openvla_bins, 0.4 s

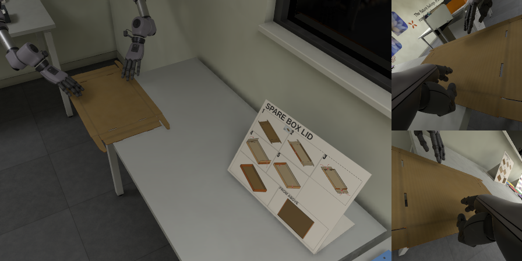R -597 -180 1745, 7 75 66, 96 13 -25, 41, tips 24 76 100, 29 133 108, 5 130 120, -19 134 108, -43 116 93. L -311 -293 1877, -3 79 61, 26 -58 77, 41, tips 24 -76 100, 29 -133 108, 5 -130 120, -19 -133 108, -43 -115 93. Camera 1786, 0 -75 -66

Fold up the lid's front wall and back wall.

106 128 155 123 162 100 120 128 128 128 128 128 128 128 131 126 128 128 128 128 128 128 128 125 158 88 110 137 119 128 128 128 128 128 128 128 125 126 128 128 128 128 128 128
